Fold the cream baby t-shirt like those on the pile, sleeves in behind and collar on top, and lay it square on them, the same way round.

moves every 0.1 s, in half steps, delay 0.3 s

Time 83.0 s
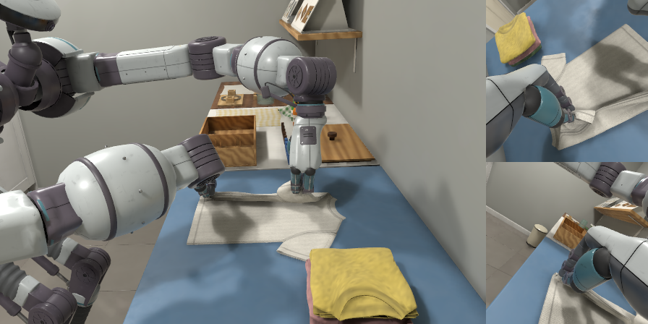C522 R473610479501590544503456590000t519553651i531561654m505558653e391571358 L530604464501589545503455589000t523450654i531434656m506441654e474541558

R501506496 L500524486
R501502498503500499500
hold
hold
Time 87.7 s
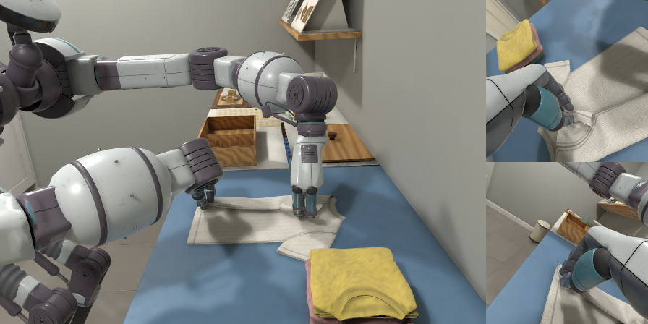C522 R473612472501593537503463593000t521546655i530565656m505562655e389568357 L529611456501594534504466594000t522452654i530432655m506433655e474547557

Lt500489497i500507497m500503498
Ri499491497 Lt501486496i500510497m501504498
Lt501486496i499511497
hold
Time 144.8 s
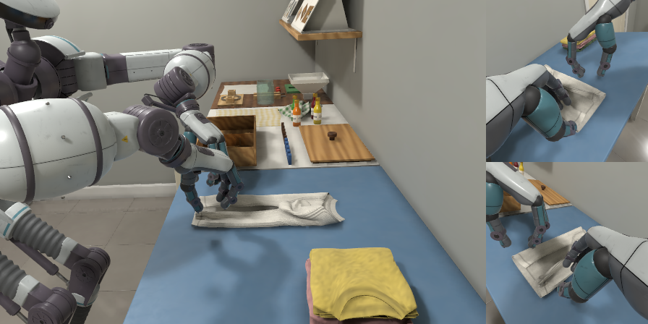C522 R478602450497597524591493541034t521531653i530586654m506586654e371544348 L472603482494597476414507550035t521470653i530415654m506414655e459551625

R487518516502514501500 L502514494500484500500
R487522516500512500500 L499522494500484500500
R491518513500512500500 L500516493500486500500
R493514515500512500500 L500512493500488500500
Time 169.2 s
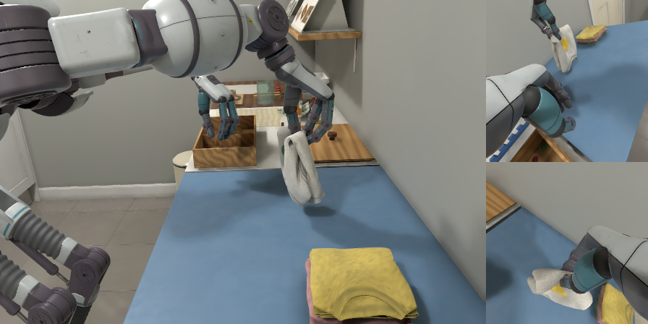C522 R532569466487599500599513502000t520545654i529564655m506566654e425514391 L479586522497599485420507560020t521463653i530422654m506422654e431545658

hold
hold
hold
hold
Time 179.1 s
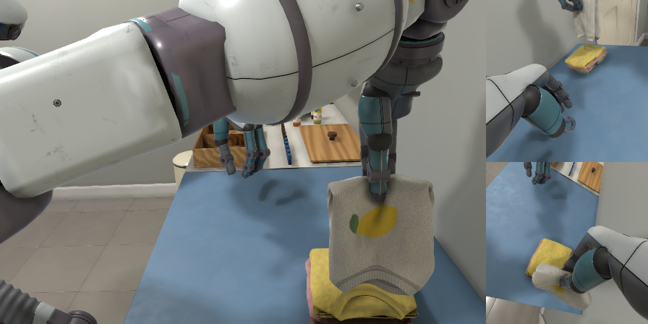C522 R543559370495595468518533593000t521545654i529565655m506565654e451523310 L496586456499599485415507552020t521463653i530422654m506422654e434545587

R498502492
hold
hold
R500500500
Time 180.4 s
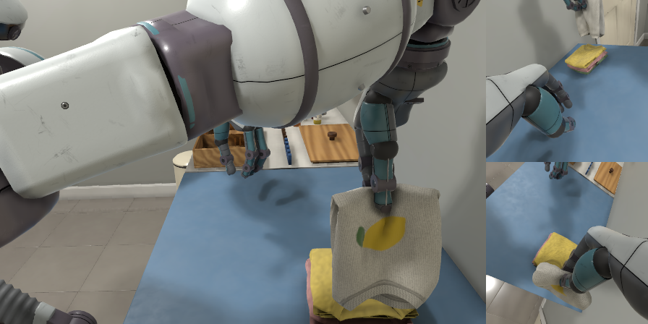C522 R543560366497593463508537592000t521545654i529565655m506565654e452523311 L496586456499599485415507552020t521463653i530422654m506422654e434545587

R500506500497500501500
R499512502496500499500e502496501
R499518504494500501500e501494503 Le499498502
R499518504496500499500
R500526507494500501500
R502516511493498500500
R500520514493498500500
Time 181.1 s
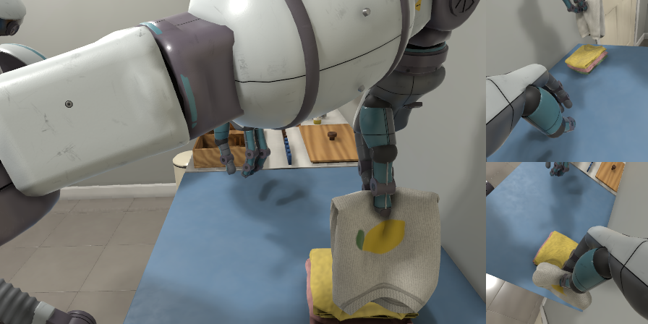C522 R543562367496592460508540591000t521545654i529565655m506565654e452523311 L495586456499599485415507552020t521463653i530422654m506422654e434545587

R500522519493500500500
R501520524493500500500
R502520530490500501500
R504520534490500501500
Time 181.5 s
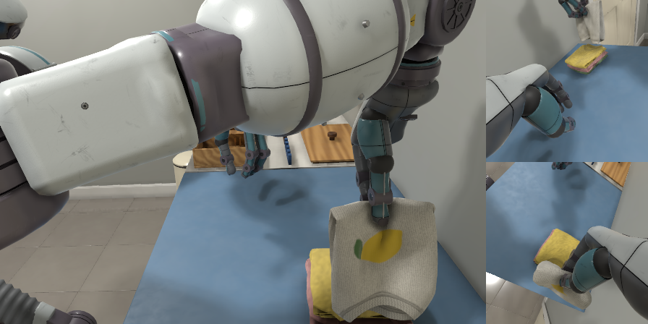C522 R543567369496590456508544590000t521545654i529565655m506565654e454524313 L496586456499599485415507552020t521463653i530422654m506422654e434545587

R502520537490500501500
R502520537490500501500e516498527
R502522537492498502500e516494530
R503522535493500500500
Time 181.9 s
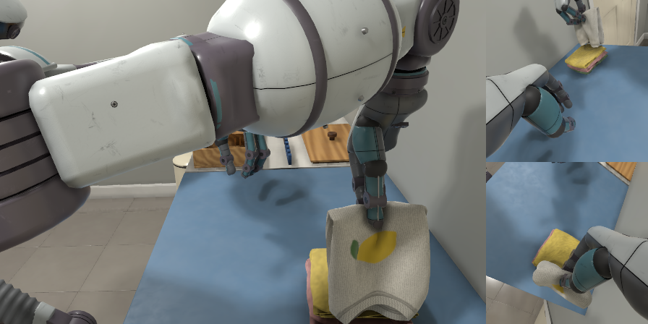C522 R544571375496587450508550586000t521545654i529565655m506565654e457524318 L496586456499599485415507552020t521463653i530422654m506422654e434545587

R503526533493500500500
R502522530491500499500
R500522529493500500500
R501520527493500500500
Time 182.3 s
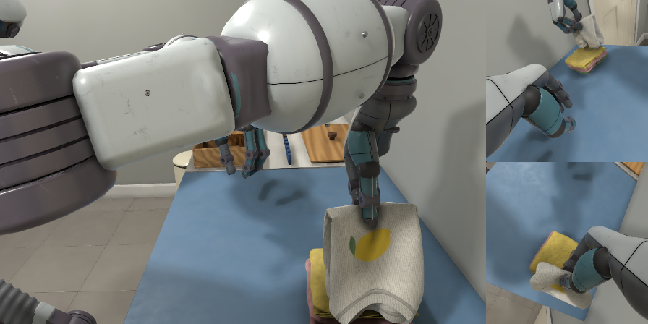C522 R544575382495584445507555583000t521545654i529565655m506565654e461524324 L496586456499599485415507552020t521463653i530422654m506422654e433545587

R502518523494500501500
R500510514
hold
hold
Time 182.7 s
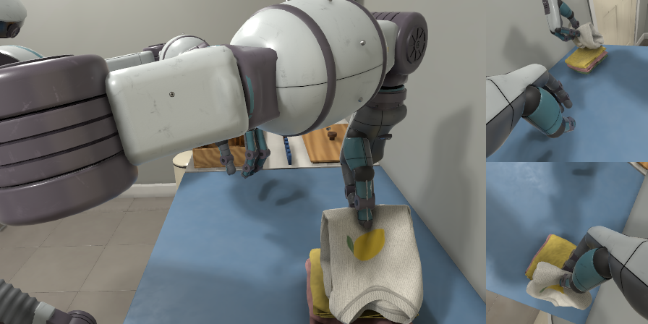C522 R544580388495580441507559580000t521545654i529565655m506565654e464525329 L496586456499599485415507552020t521463653i530422654m506422654e433545587

hold
R500500500
hold
hold
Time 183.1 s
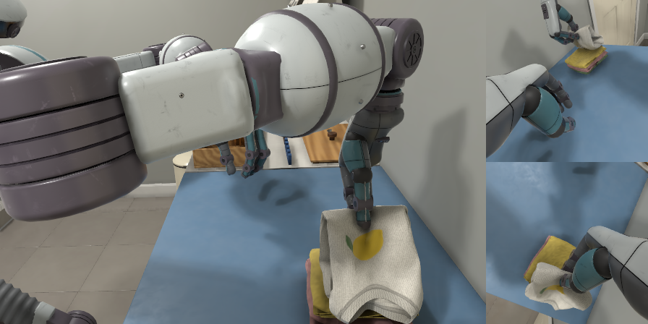C522 R544580389494580440507560580000t521545654i529565655m506565654e464525329 L496586456499599485415507552020t521463653i530422654m506422654e433545587

hold
R500506507497500501500
R502512516494500501500
R502518523493498500500
R504518524493498500500
R502522523493500500500e511498524
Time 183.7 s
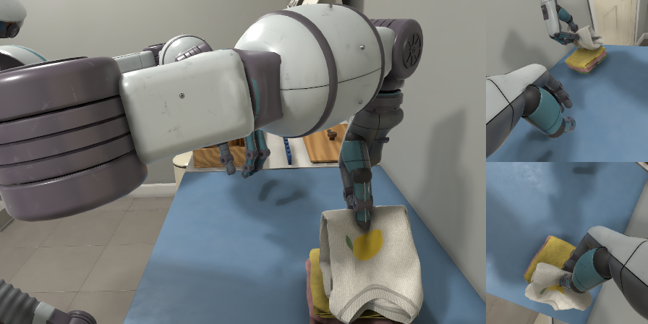C522 R544582390494579439507561579000t521545654i529565655m506565654e465526331 L495586456499599485415507552020t521463653i530422654m506422654e433545587

R501524524493500500500
R503524525493500500500
R503524525493500500500
R501528524494500501500
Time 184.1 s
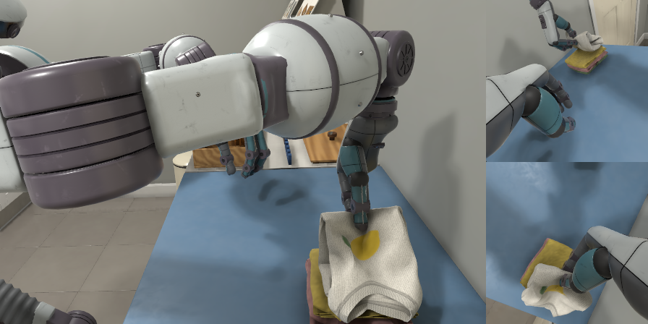C522 R545586395494576435507565576000t521545654i529565655m506565653e467526336 L496586456499599485415507552020t521463653i530422654m506422654e434545587

R500528522494500501500
R502526518496500499500
R502524518496500499500
R502522516496500499500
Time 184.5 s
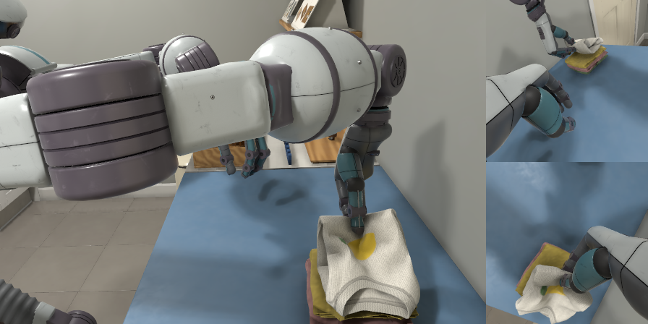C522 R545591400493573432506568573000t521545654i529565655m506565653e470528341 L496586456499599485415507552020t521463653i530422654m506422654e434545587

R501520513
R500512507498498499500
hold
hold
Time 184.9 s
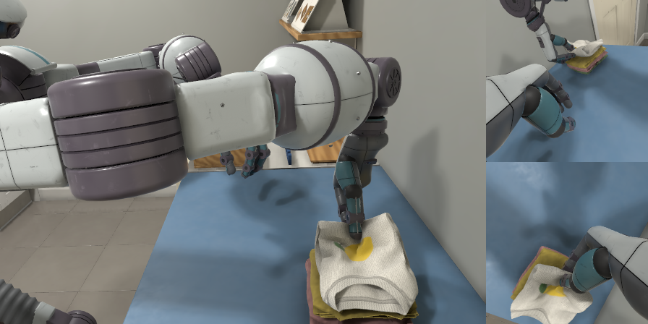C522 R545596403493571430506570571000t521545654i529565655m506565653e471530345 L496586456499599485415507552020t521463653i530422654m506422654e434545587

hold
hold
hold
R502500501494502501500e505488518
R502500501486502503500e508488532
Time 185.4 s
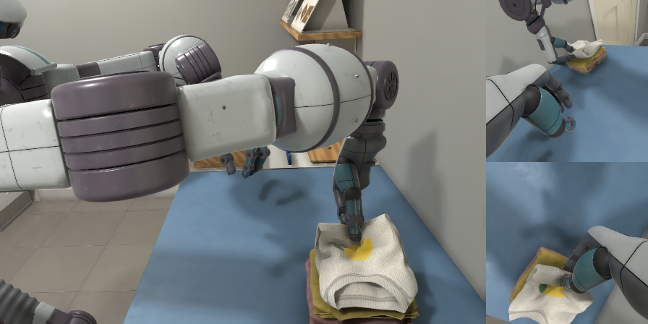C522 R545596403494571430506571571000t521545654i529565655m506565653e471530345 L496586456499599485415507552020t521463653i530422654m506422654e434545587

R501502503480502501500
R501502503477500502500
R502504501475502503500
R503502502475502503500
R503502502473502501500
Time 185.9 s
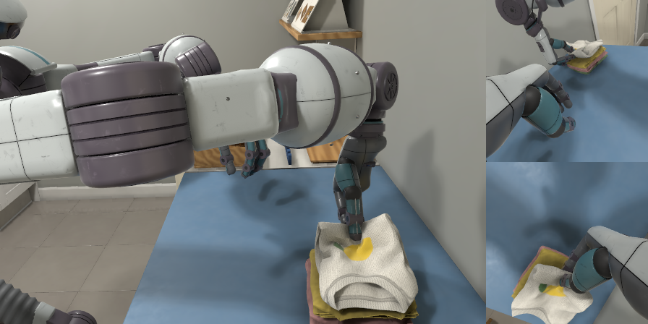C522 R545596403492563423506577563000t521545654i529565655m506564653e473529352 L496586456499599485415507552020t521463653i530422654m506422654e434545587

R501502503472500503500
R502502501475500503500
R502504501476502504500e506500549
R503504499480502501500
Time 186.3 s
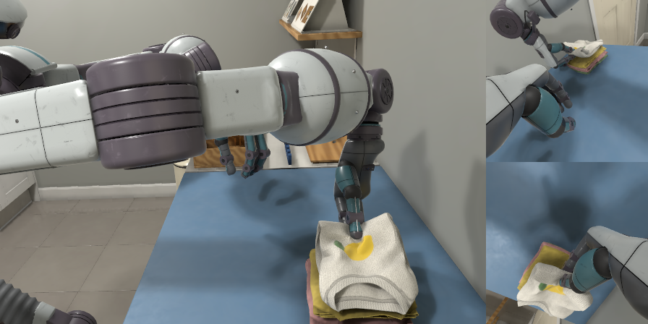C522 R546596403490548413505588548000t521545654i529564655m506564653e475529362 L496586456499599485415507552020t521463653i530422654m506422654e434545587

R501502503483500501500
R500502500490500501500
hold
hold
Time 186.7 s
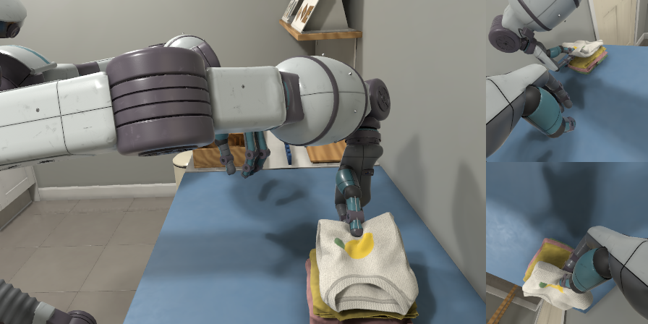C522 R546597402488534407504594534000t521545654i529564655m506564653e476529370 L496586456499599485415507552020t521463653i530422654m506422654e433545587

hold
hold
hold
hold
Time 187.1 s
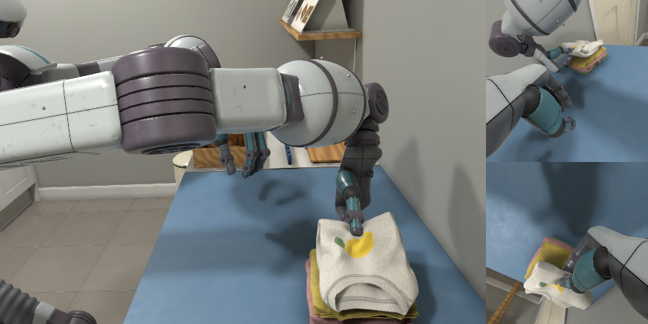C522 R546597402488531406504595531000t521545654i529564655m506564653e476530371 L496586456499599485415507552020t521463653i530422654m506422654e433545587

R499498502t502525491i500484494m500496498
R501494503t501513495i501496498m500503500
R501492503t500497498i501510499m500513501
R501492503t500489499i501517500m500515501
R499494504t500488500i500518499m500514501
R499496504i500512499m500510501
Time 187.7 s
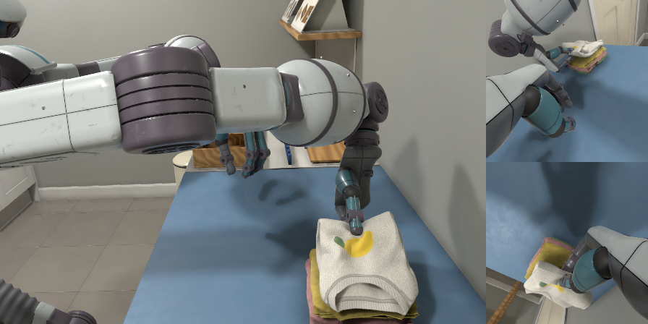C522 R546596403488531406504595531001t521545654i529565656m506567654e476529371 L496586456499599485415507552020t521463653i530422654m506422654e433545587

R500500507t500497500i500503499m499508500
R501502510502500501500m499507501
R502504511503500499500
R502506511503500499500i500499500
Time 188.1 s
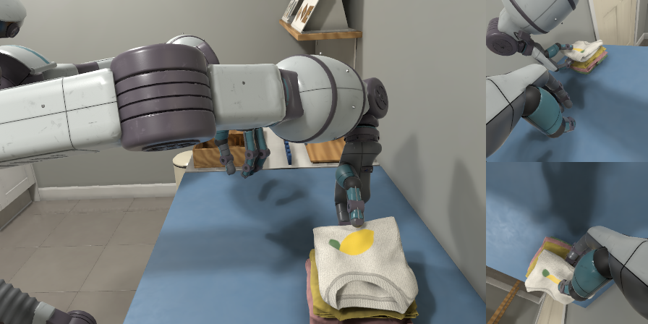C522 R546594403488531406504595531027t521534653i530583655m506580654e476529372 L495586456499599485415507552020t521463653i530422654m506422654e433545587

R502504511503500499500
R500502512m500499500
R500500507503500499500m501496499
hold
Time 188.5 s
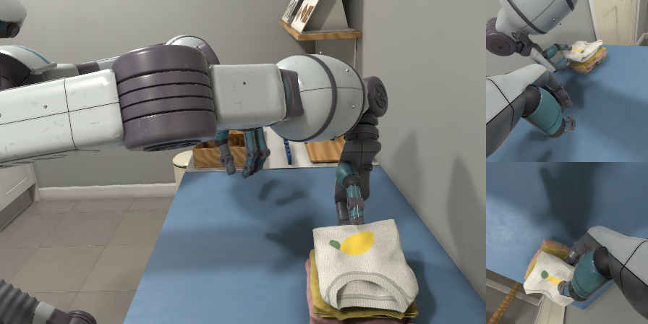C522 R546595406488533406504594533030t521534653i530582654m505586655e477530373 L496586456499599485415507552020t521463653i530422654m506422654e433545587

Rm500497500
hold
hold
R501504510
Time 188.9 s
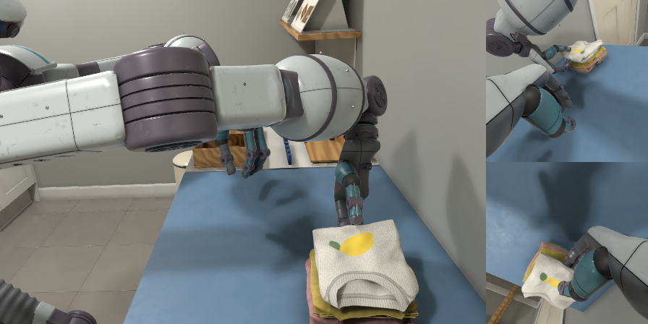C522 R546595407488534407504594534028t521534653i530582654m506582654e477530373 L496586456499599485415507552020t521463653i530422654m506422654e433545587

R501508517
R502512523
R502512523
R503510525
R502506530503498499500e503504525
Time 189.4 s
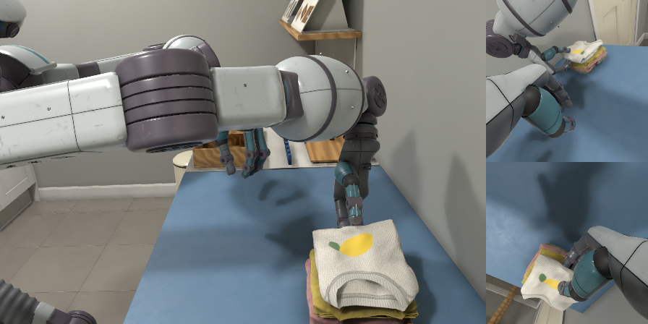C522 R546596409488534407504594534028t521534653i530582654m506582655e477531376 L496586456499599485415507552020t521463653i530422654m506422654e433545587

R504504531506500499500e501498524
R502502530506500499500
R500494529508500498500
R497484527513502499500
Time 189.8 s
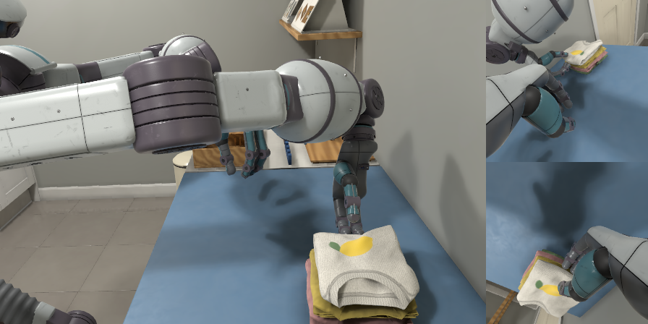C522 R547598415489535407504593535028t521534653i530582654m506582655e477532381 L496586456499599485415507552020t521463653i530422654m506422654e434545587

R495478526516502498500
R495476523516502498500
R495468516516502498500
R492458505516504498500
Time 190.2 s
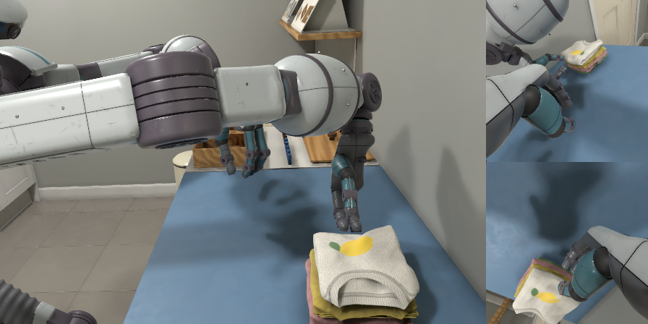C522 R547597421488542410505591542028t521534653i530582654m506582655e477531382 L496586456499599485415507552020t521463653i530422654m506422654e434545587

R491454499517504496500
R492452497517504496500e493470462
R492454497516504498500e491472466
R494456498516504498500e494476470
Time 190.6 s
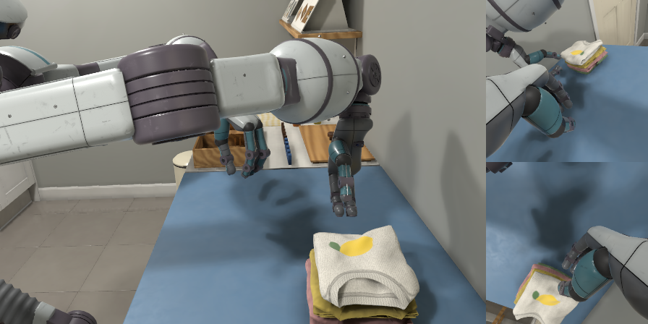C522 R545590424487552415508586551028t521534653i530582654m506582655e476527376 L496586456499599485415507552020t521463653i530422654m506422654e433545587

R496474499
R498490499
hold
R500500500
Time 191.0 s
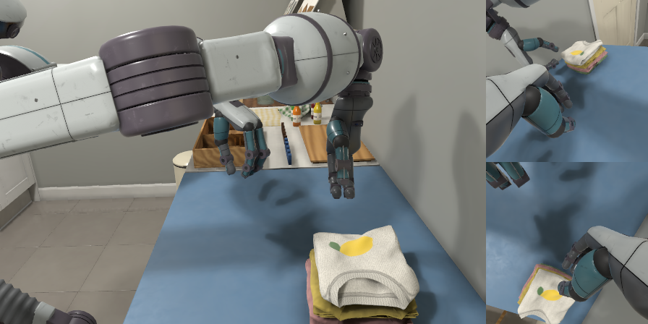C522 R544581424487561422511579560028t521534653i530582654m506582655e475522370 L495586456499599485415507552020t521463653i530422654m506422654e434545587

R499500497
R502500482
R507500467497500501500
R509500453494500501500
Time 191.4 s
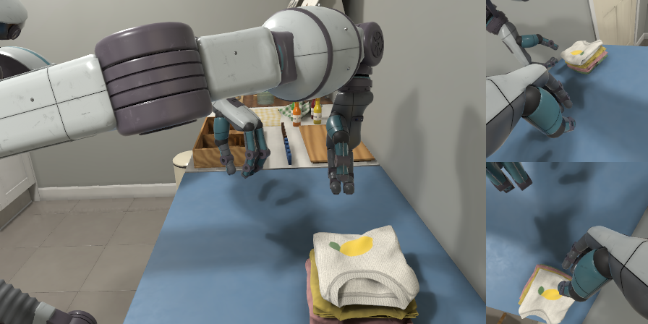C522 R544580424486561422511579560028t521534653i530582654m506582655e475522369 L496586456499599485415507552020t521463653i530422654m506422654e434545587

R510500447493500503500
R510500444493500503500e497496479
R511502443494500501500e496494476
R511502443493500500500
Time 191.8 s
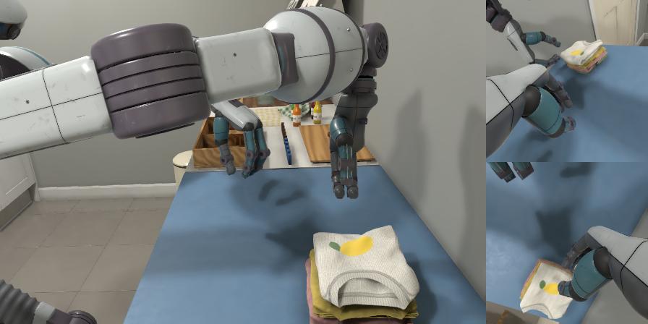C522 R545580416486559421510581558028t521534653i530582654m506582655e474523365 L496586456499599485415507552020t521463653i530422654m506422654e434545587

R511506443492500502500
R513508444492500502500
R513510447492500502500
R513512451492500502500
